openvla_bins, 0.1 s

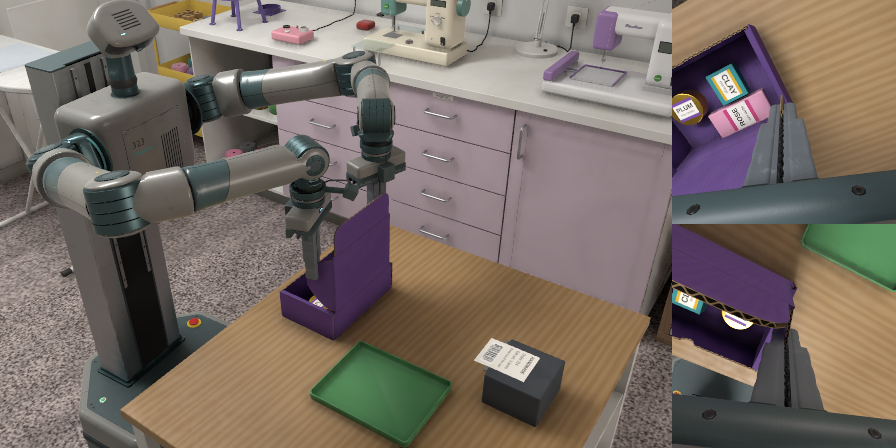R -47 97 1395, 3 85 53, -34 51 -79, 2. L 92 -6 1549, 4 84 53, 81 -34 48, 2. Base. Camera 993, -3 -84 -53

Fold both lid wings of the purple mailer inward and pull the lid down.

128 127 131 126 141 132 0 125 129 128 124 119 119 1 128 128 128
